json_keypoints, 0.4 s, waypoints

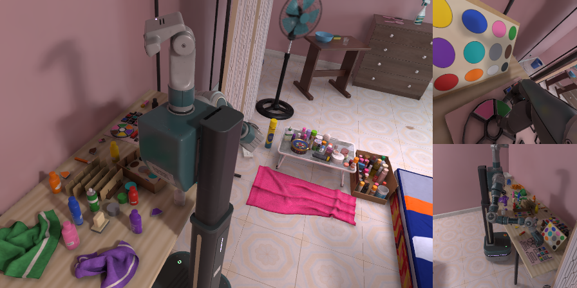R 370 -580 25, 0 1 -100, 69 -72 0, 17, tips 14 24 124, 15 68 126, 7 45 64, -10 41 58, -22 41 52. Base. Camera -438 600 988, 40 -68 -61, -82 -56 9
{"arm": {"points": [370.1, -580.7, 144.8, 357.2, -566.4, 24.9, 383.2, -593.4, 24.7], "thumb": [14.4, 23.8, 124.1], "index": [14.8, 67.7, 125.5], "middle": [6.7, 44.9, 64.1], "ring": [-10.0, 41.5, 58.0], "little": [-21.9, 41.4, 51.8]}, "base": [0.0, 0.0, 0.000]}

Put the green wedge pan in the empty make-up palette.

{"arm": {"points": [370.1, -580.7, 144.3, 356.8, -565.9, 24.4, 383.7, -594.0, 24.3], "thumb": [14.5, 22.8, 124.1], "index": [14.8, 68.8, 125.6], "middle": [6.7, 44.9, 64.0], "ring": [-10.0, 42.1, 57.5], "little": [-21.5, 41.5, 51.6]}, "base": [-0.1, 0.1, 0.000]}
